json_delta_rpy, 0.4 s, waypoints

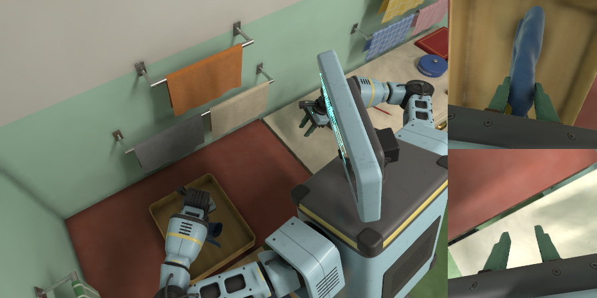R 447 -250 111, 11 33 -94, 94 -35 -1, 40. L 404 341 112, 13 -1 -99, -9 -100 0, 36. Base. Camera -16 511 1220, 45 -32 -83, -61 -79 -3

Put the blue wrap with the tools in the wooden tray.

{"right": {"position": {"x": 0.0, "y": -0.2, "z": -0.1}, "rotation": {"roll": -0.1, "pitch": -0.1, "yaw": 0.1}}, "left": {"position": {"x": 0.9, "y": 17.9, "z": -35.2}, "rotation": {"roll": -0.8, "pitch": -5.6, "yaw": 0.0}, "grip": 0.28}}
